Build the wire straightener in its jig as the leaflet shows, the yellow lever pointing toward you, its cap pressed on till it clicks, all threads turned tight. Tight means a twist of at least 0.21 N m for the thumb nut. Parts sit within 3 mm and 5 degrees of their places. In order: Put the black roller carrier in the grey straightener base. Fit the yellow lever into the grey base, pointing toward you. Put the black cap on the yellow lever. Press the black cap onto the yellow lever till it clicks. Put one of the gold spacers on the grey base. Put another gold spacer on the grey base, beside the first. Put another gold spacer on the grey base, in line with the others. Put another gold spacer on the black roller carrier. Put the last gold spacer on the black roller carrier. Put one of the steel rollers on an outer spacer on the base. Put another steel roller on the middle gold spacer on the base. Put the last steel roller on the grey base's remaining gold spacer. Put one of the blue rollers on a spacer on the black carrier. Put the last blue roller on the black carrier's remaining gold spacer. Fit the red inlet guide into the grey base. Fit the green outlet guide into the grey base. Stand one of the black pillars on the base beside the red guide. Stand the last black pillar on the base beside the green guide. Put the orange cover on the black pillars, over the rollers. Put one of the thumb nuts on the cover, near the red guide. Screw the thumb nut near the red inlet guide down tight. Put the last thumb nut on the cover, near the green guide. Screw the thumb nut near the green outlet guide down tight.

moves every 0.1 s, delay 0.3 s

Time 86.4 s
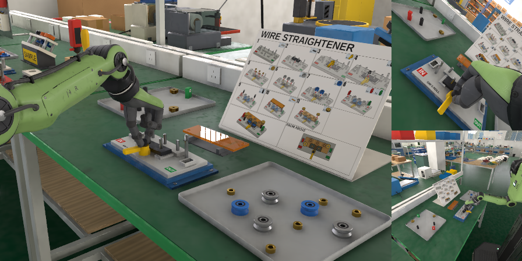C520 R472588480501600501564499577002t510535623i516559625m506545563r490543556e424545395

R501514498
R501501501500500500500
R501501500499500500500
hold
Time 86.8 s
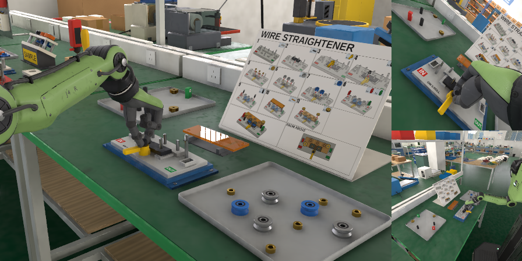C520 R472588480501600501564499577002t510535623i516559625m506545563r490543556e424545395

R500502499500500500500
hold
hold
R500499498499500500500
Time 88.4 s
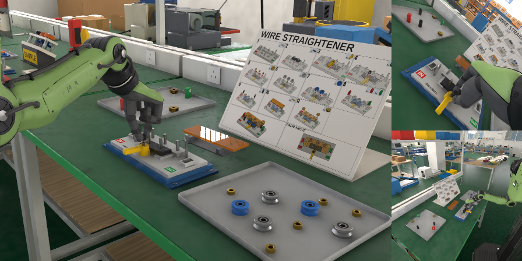C520 R472584479500600500565500576002t510534624i516559625m506545563r490543556e424545394

hold
R499500500
R499500501
hold
hold
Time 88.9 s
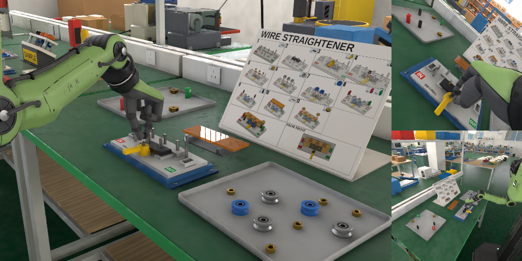C520 R472584479500600500565500576002t510534623i516559625m506545563r490543556e425545394

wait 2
R500502499
R500504499
R500505499
R500506500
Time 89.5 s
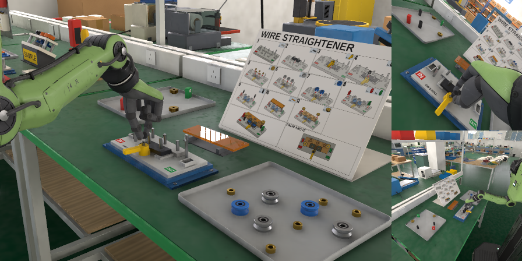C520 R472584479500600500564500576002t509535623i516559625m506545563r490543556e425545395

R500506500
R500505500500500500500
R500506500
R500506500
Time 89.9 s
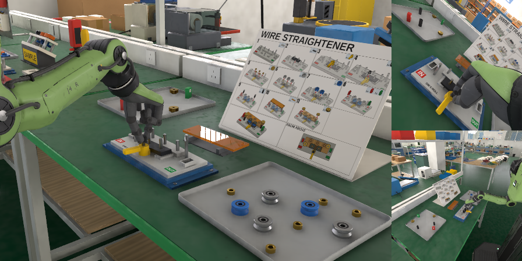C520 R472586479500600500564500576002t509535623i516559625m506545563r490543556e424545394

R500499500
hold
hold
hold
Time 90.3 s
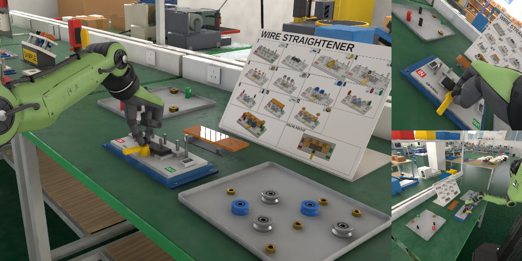C520 R472587479500600500564500576002t509535623i516559625m506545563r490543556e424545394

hold
hold
hold
Rt509527489i505475488
R500500500
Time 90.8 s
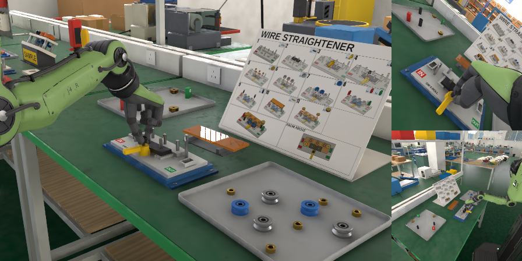C520 R472586479500600500564500576002t509535623i516559625m506545563r490543556e424545394

hold
hold
R499500500
R498500500
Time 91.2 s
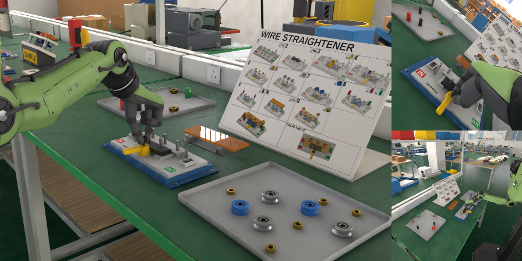C520 R472586479500600500564500576002t510535623i516559625m506545563r490543556e424545394

hold
R499501499
R499501498
R500500498
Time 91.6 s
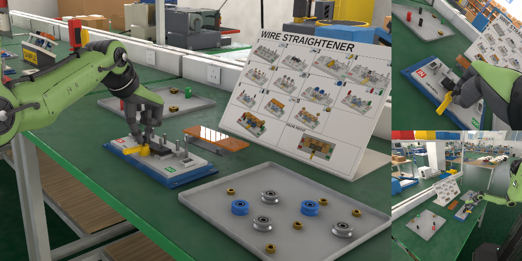C520 R472586479500600500564500577002t511534624i516559625m506545563r490543556e424545394

hold
R501501499t506526489
R501501500
hold
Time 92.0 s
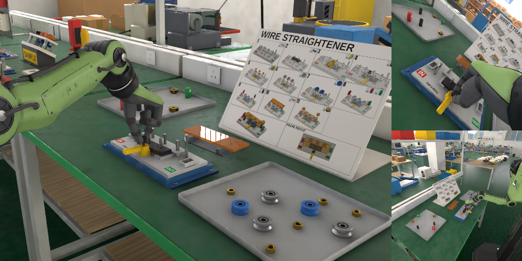C520 R472586479500600500564500577002t511535624i516559625m506545563r490543556e424545394

R499501500
R499502500
R499504500
R499505500
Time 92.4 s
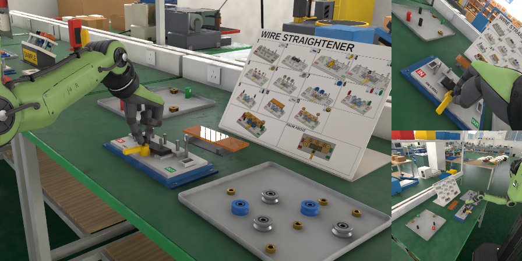C520 R472586479500600500564500576002t510535624i516559625m506545563r490543556e424545394

hold
hold
hold
hold
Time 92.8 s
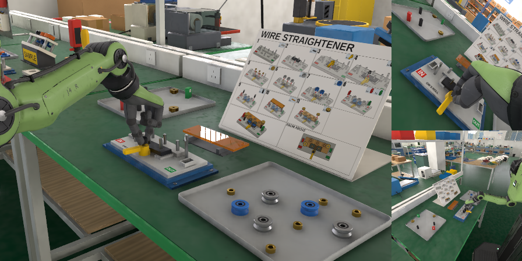C520 R472587479500600500564500577002t510535623i516559625m506545563r490543556e424545394

R500503499
R500505499
R500506499
R500506499
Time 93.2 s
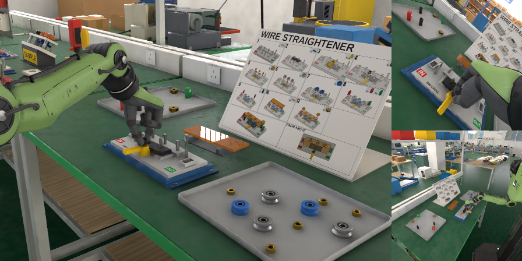C520 R472587479500600500564500577002t510535623i516559625m506545563r490543556e424545394

R500508499499499500500
R500509499
R500511498
R501513498
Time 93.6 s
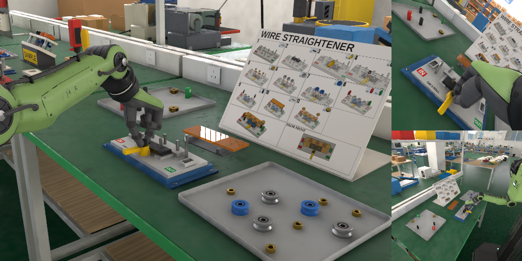C520 R472588479500600501564499577002t510535623i516559625m506545563r490543556e424545394

R501515498
R501517498
hold
R502501501500500500500
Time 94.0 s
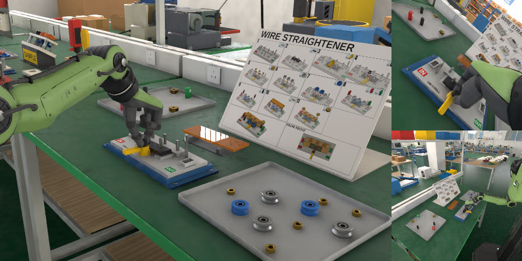C520 R472588480501600501564499577002t509535623i516559625m506545563r490543556e424545395

hold
hold
hold
R500502500500500500500
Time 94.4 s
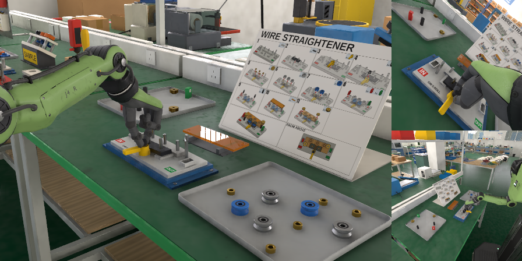C520 R472588480501600500564500577002t508535623i516559625m506545563r490543556e424545395

hold
R501501500
R500498498
R500496497499501500500
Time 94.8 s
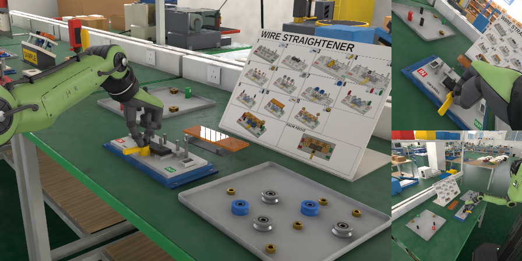C520 R472588480501600501564499577002t508534623i516557625m506545563r490543556e424545395

Rt509528489
hold
R500498499500500500500
hold
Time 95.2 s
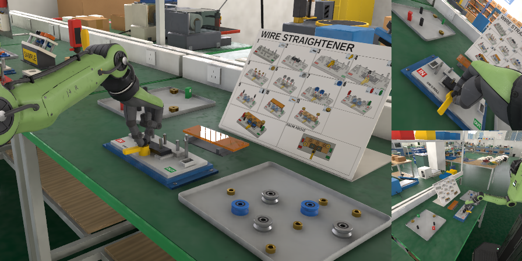C520 R472588479500600500564500577002t509534623i516559625m506545563r490543556e424545394

R500499499
R500498499
R499494499
R499491499t506526489i505474488
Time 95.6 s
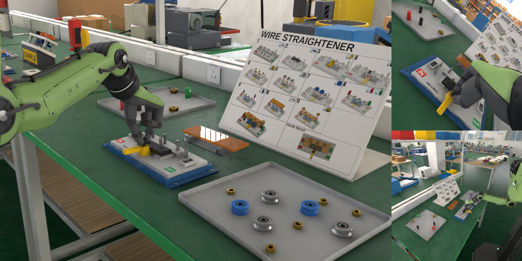C520 R472587479500600500564500577002t511535623i516559625m506545563r490543556e424545395

R500491499
R500493501
hold
R500499501
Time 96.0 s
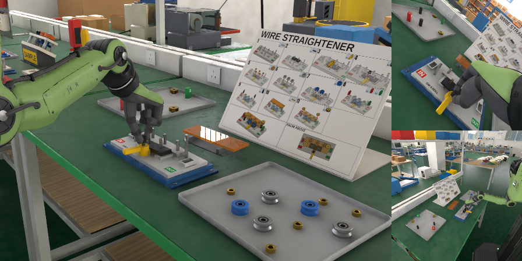C520 R472585479500600500564500576002t510535623i516559625m506545563r490543556e424545394

hold
hold
R500500499
R500500499501501500500
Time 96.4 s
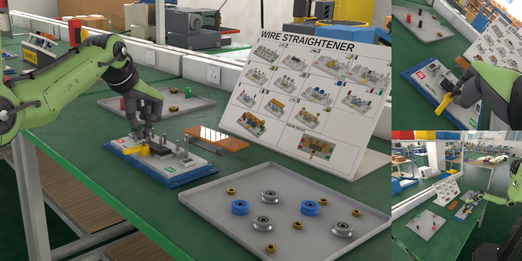C520 R472584479500600500564500576002t509535623i516559625m506545563r490543556e425545395

hold
R500500500500500500500
hold
hold
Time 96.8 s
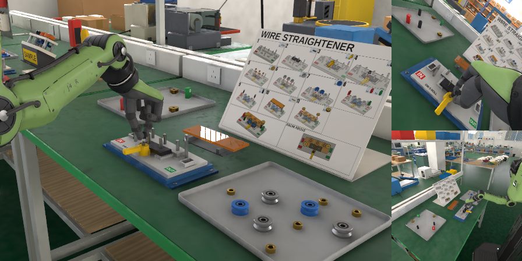C520 R472584479500600500565500576002t509535623i516559625m506545563r490543556e425545394

R500501500
R500503500
R500505500
R500505500
R500505500
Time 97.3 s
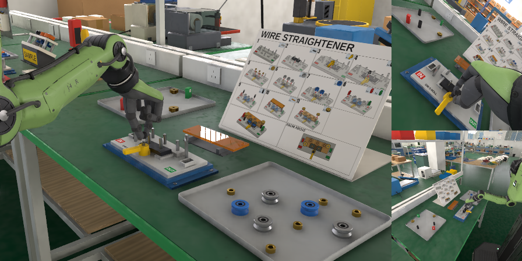C520 R472584479500600500565500576002t509535623i516559625m506545563r490543556e425545394

R500505500
R500506500
R500506500
R499505500
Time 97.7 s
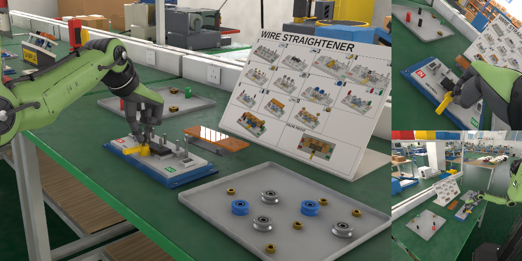C520 R472586479500600500565500576002t509535623i516559625m506545563r490543556e424545394

R499503499
hold
hold
Rt506520493i503480492
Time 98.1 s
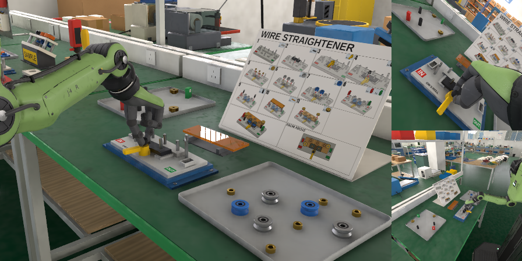C520 R472588479500600500565500576002t509535623i516559625m506545563r490543556e424545394

Rt502507498i501493498
Rt500499500i500501500
Rt500498500i500502500
Rt500497500i500502500
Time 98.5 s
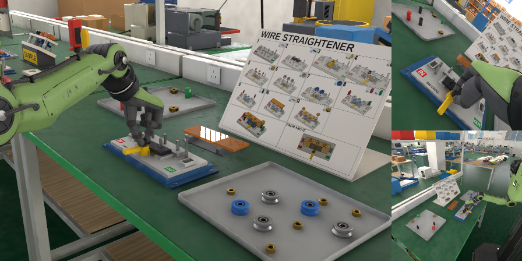C520 R472588479500600501565500576002t509535623i517559625m506545563r490543556e424545394

Rt500496500i500503500
Rt503493500i499507499m500498503r500498504
Rt504494501m500499506r500499505
Rt504496501i499503500m500498508r500499505
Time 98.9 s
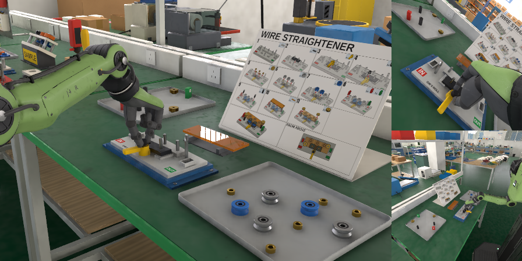C520 R472588479500600500565500576006t509532623i517563626m506545563r490543556e424545394

Rt503498501m500500506r500499505
Rm500500502r500499505
R500499500m500500502r500499504
R501498500m500500502
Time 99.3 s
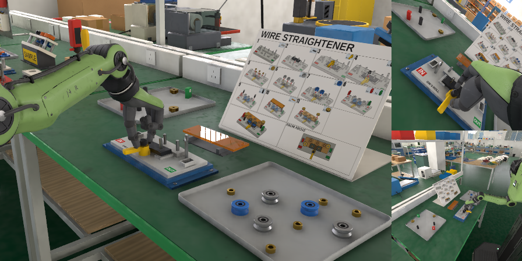C520 R472588479500600500565500576015t513526624i516569625m506543570r490542561e424545394

hold
Rm500501502
hold
hold
